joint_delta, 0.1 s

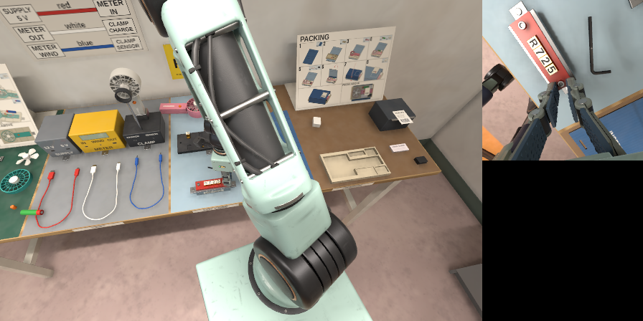R joints -19 38 -17 132 45 14 79, 374 15 55, 1 -1 -100, 89 -45 1, 15. Torso joints 430. Base. Camera -14 110 754, 52 -19 -83, -35 -94 0

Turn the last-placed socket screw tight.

R552493553495388482319508 B500500500
